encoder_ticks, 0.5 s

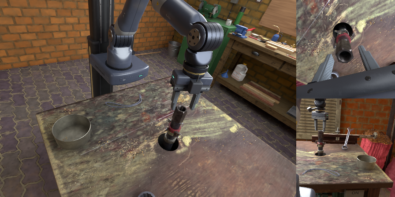R joints 11 43 57 1 76 21, 620 -101 195, 8 0 -100, 52 85 4, 56. Torso joints 514. Camera 822 -488 529, -54 57 -62, 62 77 16
2168,2536,2698,2057,2908,2286,56,514

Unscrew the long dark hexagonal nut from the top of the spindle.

2171,2589,2688,2053,2909,2282,55,514
